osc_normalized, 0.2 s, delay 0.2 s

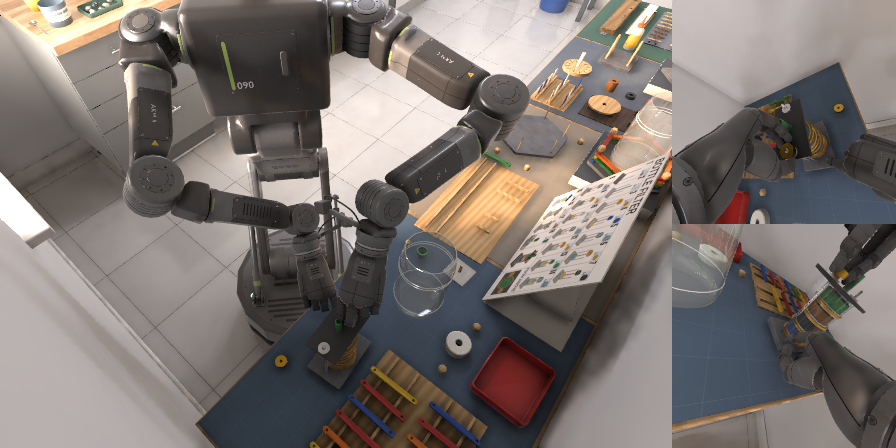R 432 97 10, 20 5 -98, 96 21 20, 0, tips 32 78 95, 28 110 122, 6 40 64, -10 37 59, -22 37 54. L 513 144 168, 0 0 -100, -91 42 0, 24, tips 16 -27 125, 24 -66 126, 6 -65 126, -9 -41 66, -21 -39 60. Base. Camera 865 92 893, -61 4 -79, 9 100 -2

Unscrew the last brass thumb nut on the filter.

[0.000, 0.000, 0.000, 0.000, 0.000, 0.000, 1.00, 0.000, 0.000, 0.000, 0.000, 0.000, 0.000, 0.000, 0.000, 0.000, 0.000, 0.000, 0.000, 0.000, 0.000, 0.000, -0.001, 0.004, -0.002, 0.001, 0.002, 0.564, 0.92, 0.006, -0.056, -0.022, -0.001, 0.028, -0.011, 0.000, 0.033, -0.011, 0.000, 0.000, -0.012, 0.000, 0.000, -0.012, 0.000, 0.000, 0.000]
